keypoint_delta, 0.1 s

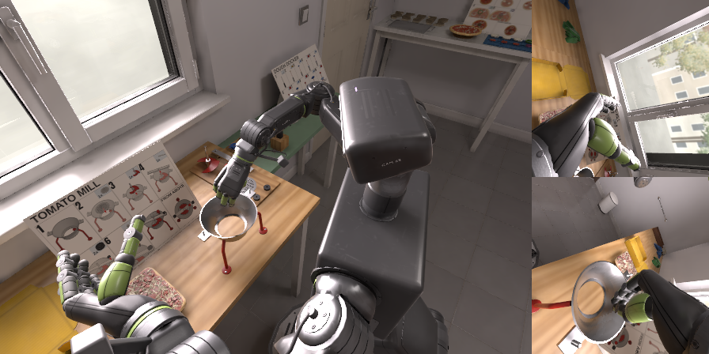R -130 655 567, -32 94 15, -36 3 -93, 0, tips 15 42 124, 24 50 125, 6 50 125, -10 40 61, -21 40 55. L -235 334 220, -29 -10 95, 90 -37 24, 96, tips 15 12 123, 21 -106 124, 4 -106 125, -13 -107 122, -28 -104 102. Base. Camera 841, -2 70 71, 100 3 0

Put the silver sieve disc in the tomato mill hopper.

R499541483499500503496500494t500503499i500499499m500498499r500501500l500500499 L500500500500500500500500500
